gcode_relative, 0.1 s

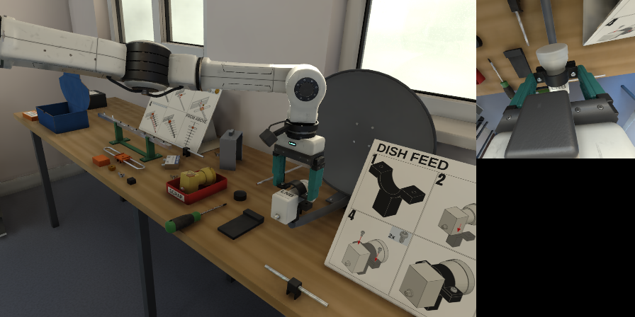R 801 -460 164, 0 0 -100, -13 -99 0, 83. Base. Camera 169 -772 526, 74 55 -39, 61 -79 2

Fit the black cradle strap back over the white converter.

G91 G1 X0.1 Y0.1 Z-3.5 A0.0 B0.0 C0.0 S76.8
